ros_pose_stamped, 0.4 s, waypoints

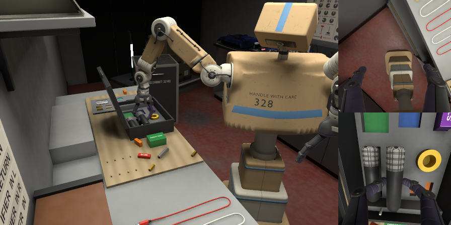R -85 -628 70, 3 -5 -100, -50 86 -5, 32, tips 0 -25 146, 0 24 146. L 405 60 228, 0 0 -100, 0 -100 0, 126, tips 0 75 146, 0 -74 147. Base. Camera 1051 -323 686, -89 -13 -45, -14 99 -1
right_pose: {position: {x: -0.0847, y: -0.6285, z: 0.0704}, orientation: {x: -0.259, y: 0.966, z: -0.025, w: 0.006}}
right_gripper: {position: 0.0316}
right_thumb: {thumb_x: 0.0000, thumb_y: -0.0247, thumb_z: 0.1457}
right_index: {index_x: 0.0000, index_y: 0.0235, index_z: 0.1460}
left_pose: {position: {x: 0.4053, y: 0.0595, z: 0.2280}, orientation: {x: -1.000, y: 0.000, z: 0.001, w: 0.001}}
left_gripper: {position: 0.1261}
left_thumb: {thumb_x: 0.0000, thumb_y: 0.0746, thumb_z: 0.1460}
left_index: {index_x: 0.0000, index_y: -0.0740, index_z: 0.1466}
base: {forward: 0.0000, left: 0.0000, turn_left: 0.000}

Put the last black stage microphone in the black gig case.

right_pose: {position: {x: -0.0850, y: -0.6292, z: 0.0559}, orientation: {x: -0.259, y: 0.966, z: -0.025, w: 0.006}}
right_gripper: {position: 0.0168}
right_thumb: {thumb_x: 0.0000, thumb_y: -0.0077, thumb_z: 0.1397}
right_index: {index_x: 0.0000, index_y: -0.0015, index_z: 0.1360}
left_pose: {position: {x: 0.4053, y: 0.0595, z: 0.2280}, orientation: {x: -1.000, y: 0.000, z: 0.000, w: 0.001}}
base: {forward: 0.0003, left: 0.0000, turn_left: 0.000}
